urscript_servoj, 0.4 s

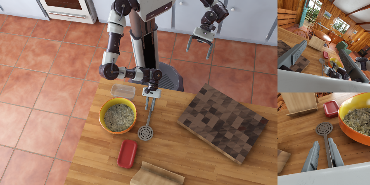R joints 50 45 -101 106 -2 -97 -50, 505 -327 79, 60 -59 -54, -70 -72 0, 28. L joints 29 29 -18 138 -50 -31 -92, 502 5 429, 63 -78 -7, -74 -62 25, 104. Torso joints 934. Camera 1129 -603 1679, -43 16 -89, 51 85 -9
servoj([0.8726, 0.7801, -1.7587, 1.8544, -0.0383, -1.7012, -0.8789]) # right
rq_move(186) # right
servoj([0.5116, 0.5045, -0.3181, 2.4000, -0.8728, -0.5470, -1.5972]) # left
rq_move(0) # left
set_torso([0.934])

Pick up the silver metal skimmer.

servoj([0.9036, 0.7414, -1.8471, 1.7895, -0.0506, -1.6903, -0.7983]) # right
servoj([0.5119, 0.5042, -0.3180, 2.3989, -0.8728, -0.5463, -1.5975]) # left
